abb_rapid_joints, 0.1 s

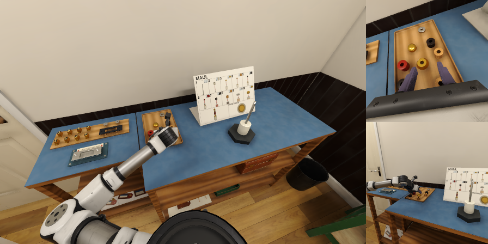R joints -92 68 97 127 153 74 -63, 726 229 64, 67 32 -67, 43 -90 0, 51. Torso joints 687. Base. Head 13 44. Camera 250 19 632, 70 16 -69, 23 -97 0
MoveAbsJ [-92.0,68.0,96.7,126.6,153.2,73.9,-62.8], vmax, fine, tool0;
g_MoveTo 50.8;
Set_torso [686.6];
Set_base [0.0,0.0,0.0];
Set_head [13.2,44.0];

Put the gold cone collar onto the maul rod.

MoveAbsJ [-93.2,67.9,96.7,125.9,153.3,73.5,-62.7], vmax, fine, tool0;
Set_base [-0.2,0.0,0.0];
Set_head [13.1,44.0];
